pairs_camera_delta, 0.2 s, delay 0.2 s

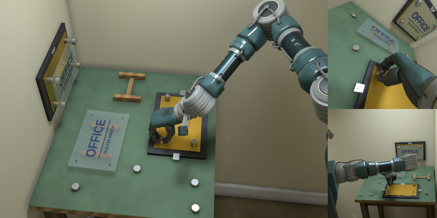R -6 97 1323, -1 68 73, -95 -23 19, 10, tips 15 34 125, 24 61 125, 6 58 125, -11 43 56, -22 41 51. Base. Camera 1919, 1 -68 -73

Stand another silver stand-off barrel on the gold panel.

position x=+0 y=+0 z=+0 grip=+6 thumb thumb_x=+0 thumb_y=-4 thumb_z=+0 index index_x=+1 index_y=+4 index_z=+0 middle middle_x=+0 middle_y=+3 middle_z=+0 ring ring_x=+0 ring_y=+0 ring_z=+0 little little_x=+1 little_y=-1 little_z=+1 | base forward=+0 left=+0 turn_left=+0.0
